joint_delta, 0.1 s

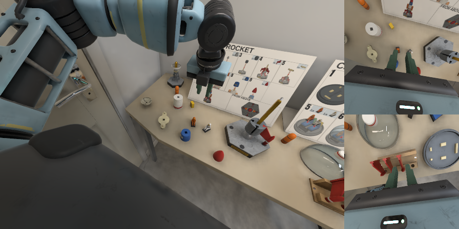R joints 138 83 -105 119 -96 79 -143, 460 -420 97, 26 0 -97, 1 -100 0, 22. L joints 145 27 -104 99 98 -79 70, 546 103 183, 26 0 -97, 0 -100 0, 22. Torso joints 364. Base. Camera 197 38 442, 57 32 -75, 49 -87 0

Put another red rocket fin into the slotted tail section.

R468489489488477462504500 L500500500501500500500500 B500500500
